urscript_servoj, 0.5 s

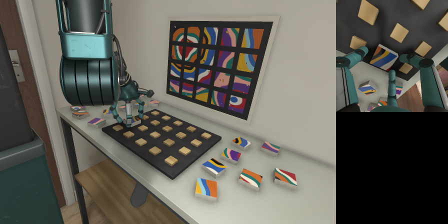R joints -54 -18 114 -33 -73 -123, 261 156 874, 0 0 -100, -100 -1 0, 68, tips 0 -69 152, 25 15 151, -25 15 152. Torso joints 812. Base. Camera -110 -359 1194, 70 59 -41, 66 -75 6
servoj([-0.9497, -0.3185, 1.9972, -0.5729, -1.2700, -2.1453])
rq_move(137)
set_thumb([0.000, -0.069, 0.152])
set_index([0.025, 0.015, 0.151])
set_middle([-0.025, 0.015, 0.152])
set_torso([0.812])
set_base([0.000, 0.000, 0.0000])

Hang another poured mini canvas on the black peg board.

servoj([-0.9498, -0.3187, 2.0198, -0.5693, -1.2888, -2.1578])
rq_move(142)
set_thumb([0.000, -0.064, 0.153])
set_index([0.026, 0.015, 0.153])
set_middle([-0.026, 0.015, 0.152])
set_base([0.000, 0.000, -0.0001])
